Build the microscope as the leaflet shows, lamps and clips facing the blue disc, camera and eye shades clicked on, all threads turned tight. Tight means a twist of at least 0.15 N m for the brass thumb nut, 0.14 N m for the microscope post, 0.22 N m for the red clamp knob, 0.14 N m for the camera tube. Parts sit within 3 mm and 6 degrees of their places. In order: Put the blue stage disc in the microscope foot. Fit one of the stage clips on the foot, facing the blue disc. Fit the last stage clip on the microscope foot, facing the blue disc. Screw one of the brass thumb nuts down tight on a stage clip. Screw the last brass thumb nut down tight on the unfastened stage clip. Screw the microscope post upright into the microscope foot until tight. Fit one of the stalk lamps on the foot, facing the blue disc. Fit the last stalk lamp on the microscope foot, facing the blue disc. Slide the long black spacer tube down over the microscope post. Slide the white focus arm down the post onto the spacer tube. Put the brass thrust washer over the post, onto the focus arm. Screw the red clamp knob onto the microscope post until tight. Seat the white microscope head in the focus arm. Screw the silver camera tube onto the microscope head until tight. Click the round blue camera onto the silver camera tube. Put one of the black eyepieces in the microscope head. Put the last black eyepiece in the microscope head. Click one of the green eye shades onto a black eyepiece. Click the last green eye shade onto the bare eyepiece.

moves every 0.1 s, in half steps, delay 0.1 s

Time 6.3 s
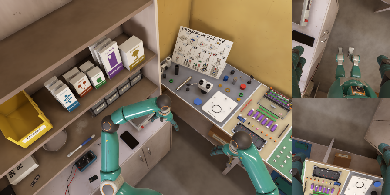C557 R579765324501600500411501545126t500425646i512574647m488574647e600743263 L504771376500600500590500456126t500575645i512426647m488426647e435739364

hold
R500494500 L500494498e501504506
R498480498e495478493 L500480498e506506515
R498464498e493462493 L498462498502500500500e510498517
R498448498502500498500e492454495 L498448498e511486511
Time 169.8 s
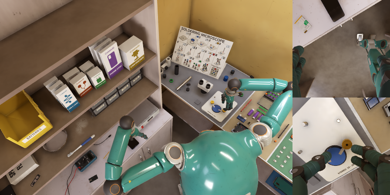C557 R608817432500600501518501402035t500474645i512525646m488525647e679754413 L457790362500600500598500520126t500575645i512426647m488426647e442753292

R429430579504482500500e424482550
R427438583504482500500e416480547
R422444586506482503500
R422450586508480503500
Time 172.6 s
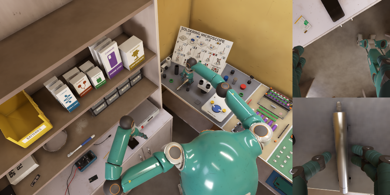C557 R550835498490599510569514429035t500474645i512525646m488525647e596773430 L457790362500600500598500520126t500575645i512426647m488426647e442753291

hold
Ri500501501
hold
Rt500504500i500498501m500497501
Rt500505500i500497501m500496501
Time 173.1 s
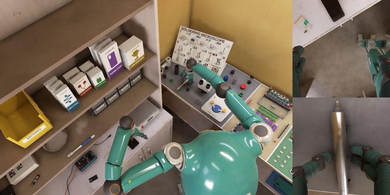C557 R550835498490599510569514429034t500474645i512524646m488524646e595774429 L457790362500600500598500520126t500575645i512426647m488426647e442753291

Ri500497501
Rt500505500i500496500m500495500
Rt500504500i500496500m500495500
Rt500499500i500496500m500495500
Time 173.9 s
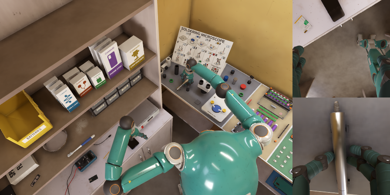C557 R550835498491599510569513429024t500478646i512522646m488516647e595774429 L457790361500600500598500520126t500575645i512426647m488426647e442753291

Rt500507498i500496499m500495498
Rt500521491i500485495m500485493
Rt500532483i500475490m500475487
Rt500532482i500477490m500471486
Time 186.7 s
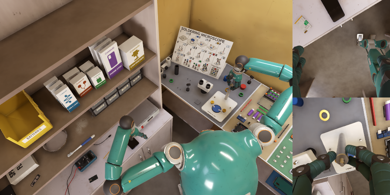C557 R618795453500600501544500410016t500482646i512514647m488515647e675728405 L457790362500600500598500520126t500575645i512426647m488426647e442753291

R500500500500606500500t500520492i500490495m500489495e494490497
R500500502500610500500t500529485i500483491m500481490
R502500500500608500500t500528485i500482491m500480490
R500498498500608500500t500521490i500486494m500485493
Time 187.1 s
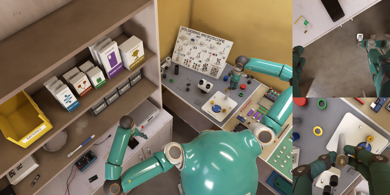C557 R619795453500600500472500404011t500485645i512512646m488514646e674726405 L457790362500600500598500520126t500575645i512426647m488426647e442753291

R500498498500608500500
R500498498500608500500
R500498498500608500500m500484493
R500498498500610500500e504506500
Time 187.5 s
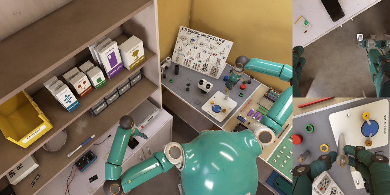C557 R619795453501600500411501454011t500485645i512512646m488514646e674725404 L457790362500600500598500520126t500575645i512426647m488426647e442753291

R500498500500608500500
R500498500500602500500
R500498500500564500500
Rt500523489i500484493m500482492
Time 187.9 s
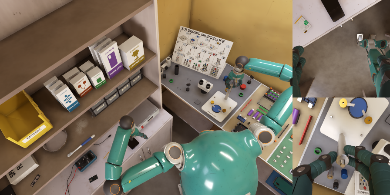C557 R619795452501600500405500531011t500485645i512512646m488514646e674725404 L457790362500600500598500520126t500575645i512426647m488426647e442753291

Rt500520491i500486494m500484494
hold
Rt500516493i500488495m500487495
R500498500500498500500t500506498i500496499m500495499
R500498500500496500500t500499500i500501500m500501500
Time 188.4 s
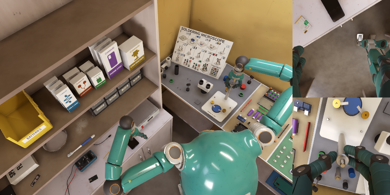C557 R619795452500600500408500540011t500485645i512513646m488514647e674725404 L457790362500600500598500520126t500575645i512426647m488426647e442753291

R500500500500492500500t500498500i500502500m500502500
R502500502500486500500t500497499i500503499m500503499
R502500500500476500500t500497499i500504499m500504499
R500500500500462500500t500496500i500506500m500505500
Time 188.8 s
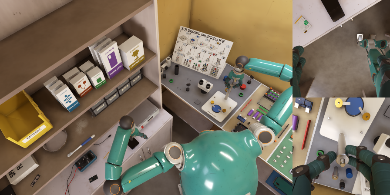C557 R619795452500600500405500532017t500482645i512516646m488517646e674726404 L457790362500600500598500520126t500575645i512426647m488426647e442753291

R500500500500432500500i500506500
R500500500500402500500i500503500m500502500e502504502
R500500502500388500500i500501500
R498500502500382500500
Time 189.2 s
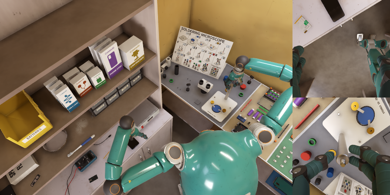C557 R619795452500600500403500476025t500479645i512521646m488521646e675727405 L457790362500600500598500520126t500575645i512426647m488426647e442753291

R498502500500382500500
R500500500502384500500e502506502
R500500500500384500500
R498498500500384500500
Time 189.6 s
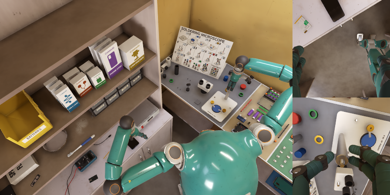C557 R619795453500600500457500410025t500479645i512521646m488521646e675729406 L457790362500600500598500520126t500575645i512426647m488426647e442753291

R498500500500384500500
R500500500502382500500e502504500
R500500500502384500500
R498498500500384500500
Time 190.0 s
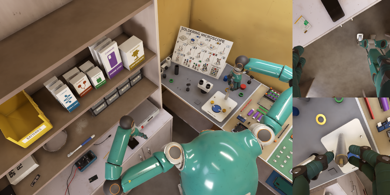C557 R619795453500600500540500409025t500479645i512521646m488521646e676731406 L457790362500600500598500520126t500575645i512426647m488426647e442753291

R498500500500384500500
R498500500500382500500e502506502
R500500498500382500500
R500500498500384500500
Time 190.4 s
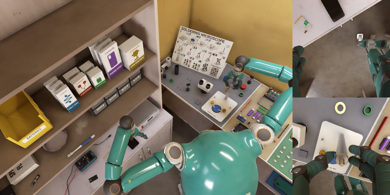C557 R618795453501600500596499472025t500479645i512521646m488521646e676733407 L457790362500600500598500520126t500575645i512426647m488426647e442753291

R500500498500384500500e504506500
R500500498500384502500
R500500498500384502500
R502502500502384500500e504508500
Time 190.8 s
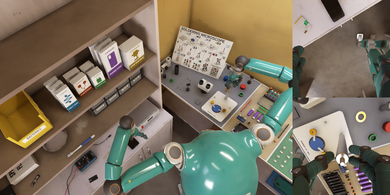C557 R618795452500600500583500555025t500479645i512521646m488521646e677734408 L457790362500600500598500520126t500575645i512426647m488426647e442753291

R502500500502384500500
R500500500500384500500
R500500500500382500500e502504500
R500500500500384500500
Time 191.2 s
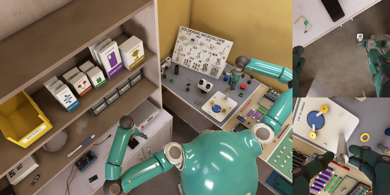C557 R619795452500600500511500599025t500479645i512521646m488521646e678737408 L457790362500600500598500520126t500575645i512426647m488426647e442753291

R502500498500384500500
R502500500500390500500
R502500500500432500500e502500498
R500500500500476500500
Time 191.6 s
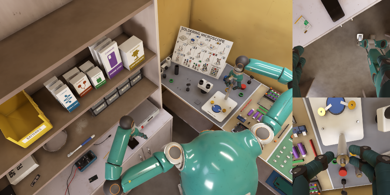C557 R619795452501600500436500577025t500479645i512521646m488521646e678738408 L457790362500600500598500520126t500575645i512426647m488426647e442753291

hold
hold
R500500502500502502500t500504500i500497500m500497500
R502500502500504502500t500505500i500496500m500496500
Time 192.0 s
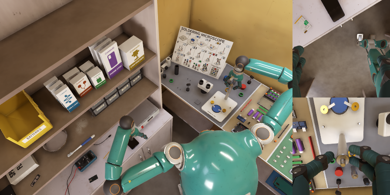C557 R619795452501600500433500574025t500479645i512521646m488521646e678738408 L457790362500600500598500520126t500575645i512426647m488426647e442753291

R502500500500508502500t500505500m500496500
R500502500500514500500t500505500i500496500m500496500
R500500500500524500500t500505500i500496500m500496500
R498500500500538500500t500499500i500496500m500496500
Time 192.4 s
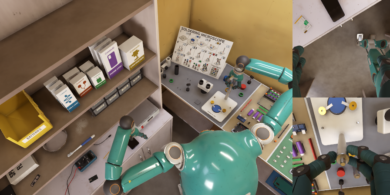C557 R619795452500600500439500579016t500484646i512517646m488516646e679738408 L457790362500600500598500520126t500575645i512426647m488426647e442753291

R498500500500568500500t500502499i500501500m500500501
R498502500498598500500t500513495i500493497m500493497e498492498
R500500500498612500500t500524489i500485494m500484493
R498500502498614500500t500529483i500479490m500478489
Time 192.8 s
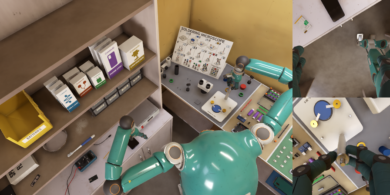C557 R619795452499600500492500600013t500485645i512516646m488515646e678737408 L457790362500600500598500520126t500575645i512426647m488426647e442753291

R500500502498616500500t500528484m500479490e496490498
R500498504500614500500t500528484i500479491
R500498504500616498500
R502498504498616498500
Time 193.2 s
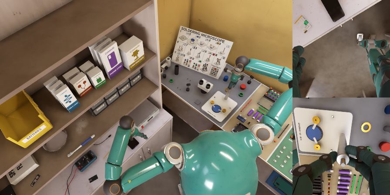C557 R618795452499600500570500571010t500487645i512515646m488514646e678735407 L457790362500600500598500520126t500575645i512426647m488426647e442753291

R504498504498616500500e496490498
R504498502500616500500
R504498502500616500500
R504498502498614500500e496490498
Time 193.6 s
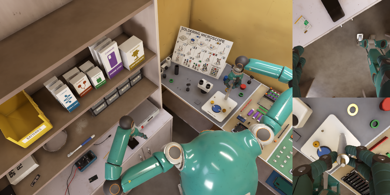C557 R618795452499600501600501494010t500486645i512514646m488513646e677734407 L457790362500600500598500520126t500575645i512426647m488426647e442753291

R504498502498616500500
R506498501498616500500
R506498501498616500500e498490496
R506498499498614500500
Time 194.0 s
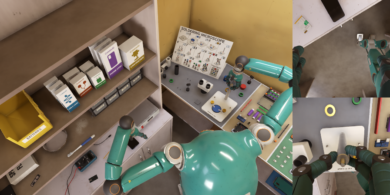C557 R618795453499600500560501420010t500486645i512514646m488513646e677732407 L457790362500600500598500520126t500575645i512426647m488426647e442753291

R504498498498616498500
R504498498498616500500
R504498496498616500500e497486494
R504498496498614500500
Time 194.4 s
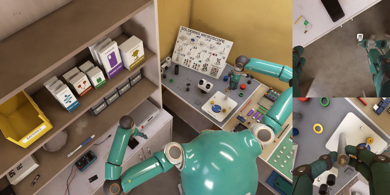C557 R619796453499600501479500402010t500487645i512514646m488514646e676731406 L457790362500600500598500520126t500575645i512426647m488426647e442753291

R502498496498614500500
R502498496498614500500
R500498496498614500500e497488494
R500498496498616500500
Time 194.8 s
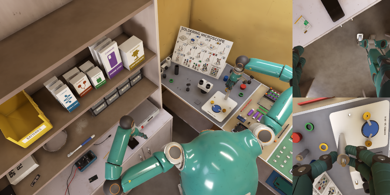C557 R619796453500600500412500452010t500487645i512515646m488514646e675729405 L457790362500600500598500520126t500575645i512426647m488426647e442753291

R500498496500614500500
R500498498500606500500
R498498498500568500500e496488496
R498498500500524500500
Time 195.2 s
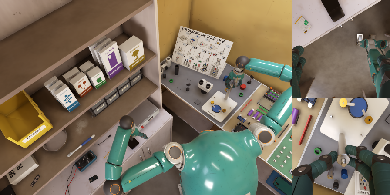C557 R619796452500600500404500528010t500487645i512515646m488514646e675727405 L457790362500600500598500520126t500575645i512426647m488426647e442753292

hold
hold
Rt500515494i500489496m500489496
R500498500500496500500t500499500i500499500m500499500
R500498500500490500500t500499500i500501500m500501500
